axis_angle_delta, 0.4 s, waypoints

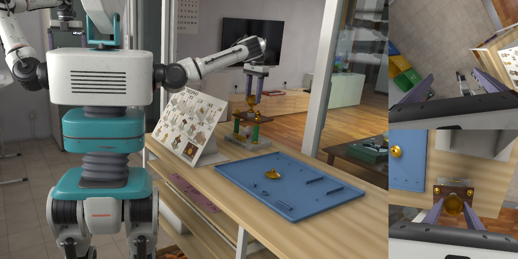R 396 -643 227, 0 0 -100, 90 43 0, 59. L 476 223 382, 0 0 -100, 0 -100 0, 128. Base. Camera -1091 -178 567, 94 -12 -32, -11 -99 5

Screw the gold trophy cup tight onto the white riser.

right position: 0.0 0.0 -0.1; rotation: 0.00 0.00 -1.00 23.4; gripper: 5.4
left position: 0.0 0.0 0.0
base: 0.0 0.0 0.0
